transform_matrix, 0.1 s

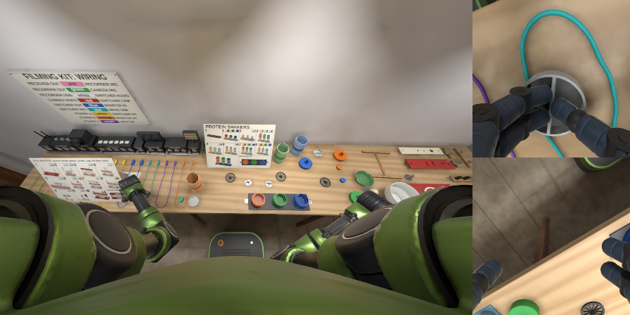R 191 -520 200, 0 0 -100, 48 88 0, 88, tips 0 -53 145, 12 52 147, -12 52 147. L 388 547 21, -4 -8 -100, 42 90 -8, 0, tips 0 8 145, 12 -7 146, -12 -7 146. Base. Camera 99 0 955, 51 0 -86, 0 -100 0
right matrix: -0.875 0.484 0.001 0.191 0.484 0.875 0.001 -0.520 0.000 0.001 -1.000 0.200; gripper: 0.088; thumb: 0.000 -0.053 0.145; index: 0.012 0.052 0.147; middle: -0.012 0.052 0.147
left matrix: -0.907 0.421 -0.037 0.388 0.422 0.903 -0.076 0.547 0.001 -0.085 -0.996 0.021; gripper: 0.000; thumb: 0.000 0.008 0.145; index: 0.012 -0.007 0.146; middle: -0.012 -0.007 0.146
base: 0.000 0.000 0.000

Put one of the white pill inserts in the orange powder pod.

right gripper: 0.089; index: 0.012 0.053 0.147
left thumb: 0.000 -0.003 0.139; index: 0.012 0.003 0.142; middle: -0.012 0.003 0.142
